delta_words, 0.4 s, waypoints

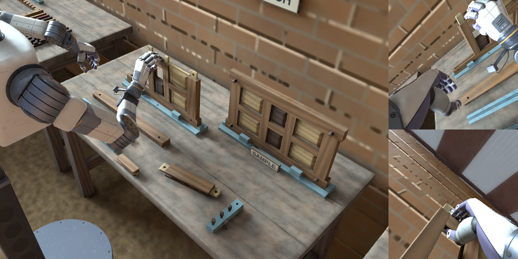R -156 864 1420, 67 -2 74, -11 -99 8, 22, tips 15 27 124, 22 64 126, 4 63 125, -13 60 121, -28 61 109. L -437 904 1417, 0 100 0, -72 0 -70, 29, tips 15 -25 124, 20 -68 125, 4 -69 126, -12 -69 122, -27 -71 109. Base. Camera 1098, 0 66 75, 100 -1 0

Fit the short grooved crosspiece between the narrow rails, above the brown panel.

R down 13 tipaway 0 close 15t499526491i498484494m501494498r501493497l500499500 L right 0 open 1t500500500i500500500m500500500r500501500l500501500
